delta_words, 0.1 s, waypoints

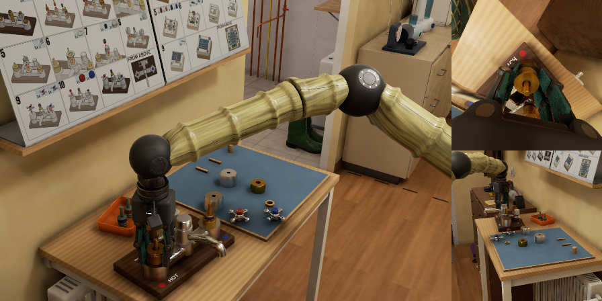R -129 696 860, 0 100 0, -99 0 14, 39. Base. Camera 781, 1 46 89, 100 -3 0

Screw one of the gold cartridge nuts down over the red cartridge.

R left 1 up 4 cw 1 open 36 B501500500
